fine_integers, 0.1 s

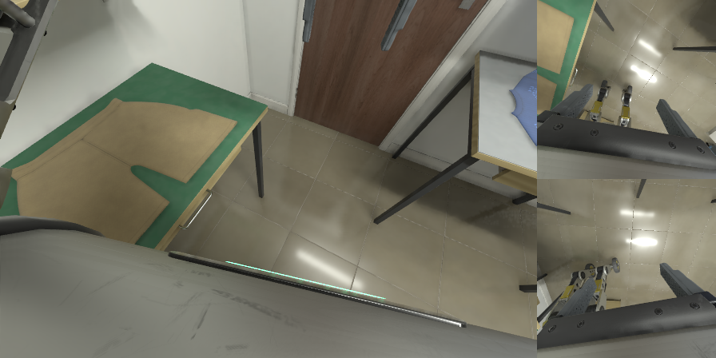R 323 -406 1112, 0 0 -100, 0 -100 0, 110. L 464 -32 1164, 0 0 -100, 0 -100 0, 110. Base. Head 12 60. Camera 104 14 1317, 49 10 -87, 21 -98 0
32301,-40650,111232,-31414,-8,-36,11000,46362,-3189,116417,-31405,-15,-28,11000,0,0,0,2105,10488

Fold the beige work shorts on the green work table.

32391,-40646,111199,-31413,-4,0,11000,46464,-3179,116360,-31407,-15,8,11000,4737,0,-2,2102,10486
